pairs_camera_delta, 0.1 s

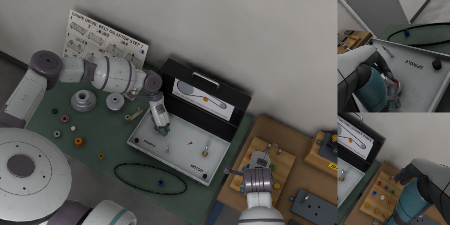R 301 223 1523, -5 49 87, 48 -75 45, 119, tips 21 -14 152, 30 130 154, 6 130 155. L -45 72 1897, -4 49 87, -52 -75 40, 3, tips 24 -42 132, 27 -74 133, 9 -55 93. Base. Camera 2537, 5 -49 -87

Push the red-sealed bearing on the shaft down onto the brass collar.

R: position x=+3 y=-3 z=+2 rotation rx=+0.0 ry=+0.0 rz=+0.0 thumb thumb_x=+0 thumb_y=+0 thumb_z=+0 | L: position x=-1 y=+11 z=+19 rotation rx=+0.1 ry=-0.1 rz=+0.1 grip=+14 thumb thumb_x=-1 thumb_y=+8 thumb_z=+7 index index_x=-3 index_y=-13 index_z=+8 middle middle_x=+0 middle_y=+0 middle_z=+0 | base forward=+0 left=+0 turn_left=+0.0
